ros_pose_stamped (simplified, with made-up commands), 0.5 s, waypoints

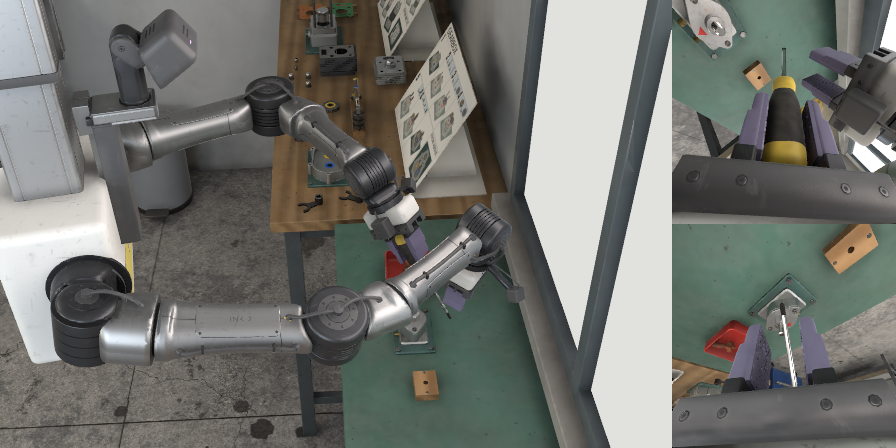R 677 -116 168, -15 14 -98, -70 -71 1, 30. L 605 -45 232, 37 -40 -84, 59 -60 54, 29. Base. Camera 249 -1225 1280, 14 77 -62, 98 -21 -4
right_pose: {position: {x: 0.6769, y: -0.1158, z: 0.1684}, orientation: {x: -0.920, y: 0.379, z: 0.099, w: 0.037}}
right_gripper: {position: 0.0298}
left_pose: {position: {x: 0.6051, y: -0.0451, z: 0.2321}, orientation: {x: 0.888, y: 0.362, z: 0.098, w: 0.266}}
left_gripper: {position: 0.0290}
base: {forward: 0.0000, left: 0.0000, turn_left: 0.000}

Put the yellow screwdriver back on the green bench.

right_pose: {position: {x: 0.6552, y: -0.0928, z: 0.1495}, orientation: {x: -0.922, y: 0.374, z: 0.092, w: 0.043}}
left_pose: {position: {x: 0.6049, y: -0.0451, z: 0.2322}, orientation: {x: 0.888, y: 0.362, z: 0.099, w: 0.266}}
left_gripper: {position: 0.0001}
base: {forward: 0.0000, left: -0.0001, turn_left: 0.000}
